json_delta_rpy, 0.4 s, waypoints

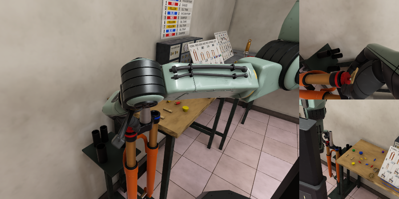R 518 205 305, -9 -49 -87, 98 -18 0, 16, tips 18 32 148, 20 81 150, 8 52 82, -13 49 74. Base. Camera 300 551 622, 35 -80 -48, -91 -42 3

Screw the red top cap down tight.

{"arm": {"position": {"x": 2.7, "y": -1.0, "z": 2.0}, "rotation": {"roll": -0.4, "pitch": 0.5, "yaw": -37.9}, "grip": 0.01, "thumb": {"thumb_x": 3.9, "thumb_y": 21.4, "thumb_z": -5.4}, "index": {"index_x": 3.0, "index_y": -20.0, "index_z": -5.5}, "middle": {"middle_x": 0.0, "middle_y": 0.1, "middle_z": -5.3}, "ring": {"ring_x": 0.0, "ring_y": 1.6, "ring_z": -4.9}}}
